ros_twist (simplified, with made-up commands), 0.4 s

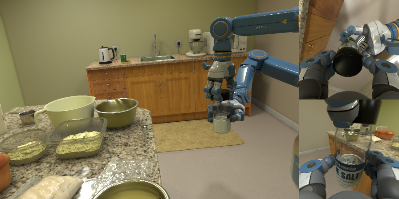R 507 55 1010, 48 88 -5, 88 -48 0, 53, tips 0 -36 115, 14 40 118, -16 39 118. L 513 59 1098, 0 0 -100, -74 -67 0, 46, tips 0 34 115, 15 -36 118, -17 -34 117. Camera 651 841 1338, 14 -94 -30, -99 -12 -8

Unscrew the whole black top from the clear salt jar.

right_twist: {linear: {x: -0.001, y: -0.001, z: 0.000}, angular: {x: 0.01, y: 0.00, z: -0.13}}
right_gripper: {position: 0.038}
right_thumb: {thumb_x: 0.000, thumb_y: 0.000, thumb_z: 0.000}
right_index: {index_x: 0.000, index_y: 0.000, index_z: 0.000}
right_middle: {middle_x: 0.000, middle_y: 0.000, middle_z: 0.000}
left_twist: {linear: {x: 0.002, y: -0.001, z: 0.002}, angular: {x: -0.02, y: 0.01, z: 2.04}}
left_gripper: {position: 0.032}
left_thumb: {thumb_x: 0.000, thumb_y: 0.000, thumb_z: 0.000}
left_index: {index_x: 0.000, index_y: 0.000, index_z: 0.000}
left_middle: {middle_x: 0.000, middle_y: 0.000, middle_z: 0.000}
